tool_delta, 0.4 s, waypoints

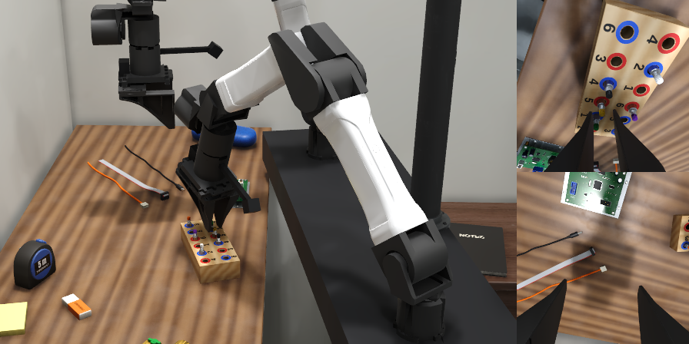R -167 596 1543, -1 100 -1, 13 -1 -99, 75. L -77 724 1344, -20 94 27, -80 0 -59, 21. Camera 784, 0 42 91, 100 0 0

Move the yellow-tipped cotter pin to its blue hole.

L501500501500500500484
